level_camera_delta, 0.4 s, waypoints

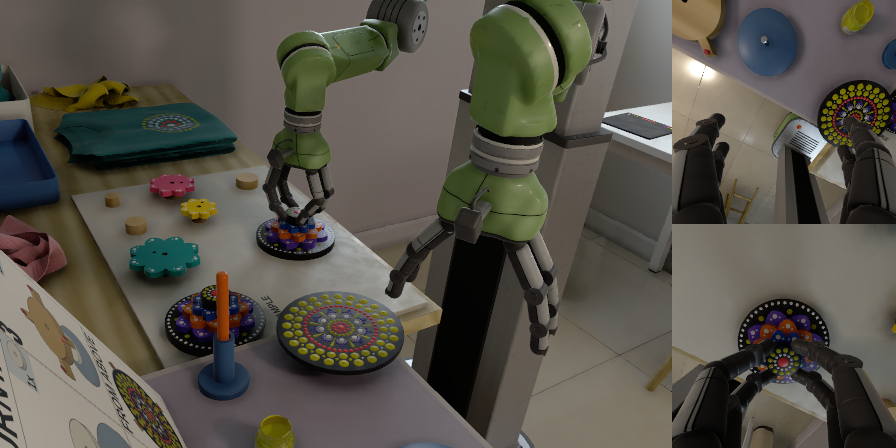R -24 494 955, 0 100 0, -90 0 43, 16, tips 19 -16 145, 18 16 146, -18 15 145, -18 -16 145. L 163 354 514, 0 100 0, -86 0 50, 126, tips 18 74 147, 18 -74 147, -18 -74 147, -18 74 147. Base. Camera 1338, 4 47 88, 100 -8 0

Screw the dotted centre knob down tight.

R501502500500576500484t499529483i500458471m500460472r500542472 L500500500
